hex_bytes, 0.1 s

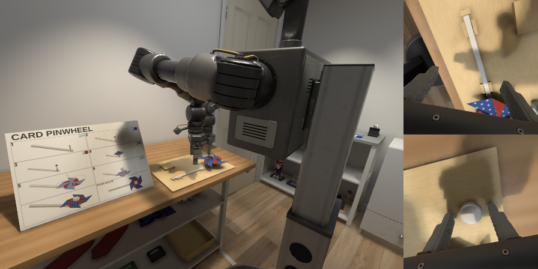R 42 431 1040, 0 100 0, 76 0 65, 56. L -20 353 811, -1 100 -1, -18 0 98, 100. Base. Camera 458, 1 29 96, 100 -5 0

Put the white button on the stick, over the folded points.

800800800800800800C6080080080080080080016A800800800
